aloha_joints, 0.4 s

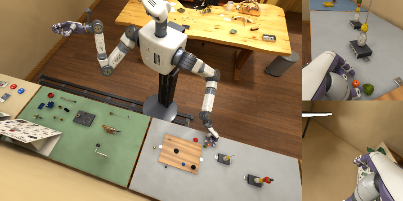R joints 49 15 26 143 -7 -96 81, 451 -447 623, 99 3 11, 2 -100 2, 96, tips 15 -12 123, 21 106 124, 4 106 125, -13 107 122, -28 104 102. L joints -45 25 31 104 -15 -41 131, 259 637 10, 66 18 -73, 25 -97 0, 16, tips 15 -25 124, 15 -69 126, 6 -43 74, -10 -40 66, -22 -39 59. Torso joints 807. Base. Camera 736 475 1186, -38 -32 -87, -61 79 -2
[-0.780, 0.435, 0.534, 1.816, -0.253, -0.723, 2.279, 0.17, 0.015, -0.025, 0.124, 0.015, -0.069, 0.126, 0.006, -0.043, 0.074, -0.010, -0.040, 0.066, -0.022, -0.039, 0.059, 0.857, 0.254, 0.460, 2.491, -0.114, -1.669, 1.405, 1.00, 0.015, -0.012, 0.123, 0.021, 0.106, 0.124, 0.004, 0.106, 0.125, -0.013, 0.107, 0.122, -0.028, 0.104, 0.102, 0.807, 0.000, 0.000, 0.000]

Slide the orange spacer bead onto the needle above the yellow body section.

[-0.763, 0.441, 0.515, 1.784, -0.273, -0.712, 2.296, 0.17, 0.015, -0.024, 0.124, 0.015, -0.069, 0.126, 0.006, -0.043, 0.075, -0.010, -0.040, 0.066, -0.021, -0.039, 0.059, 0.860, 0.255, 0.456, 2.490, -0.117, -1.671, 1.406, 1.00, 0.015, -0.012, 0.123, 0.021, 0.106, 0.124, 0.004, 0.106, 0.125, -0.013, 0.107, 0.122, -0.028, 0.104, 0.102, 0.806, 0.000, 0.000, 0.000]
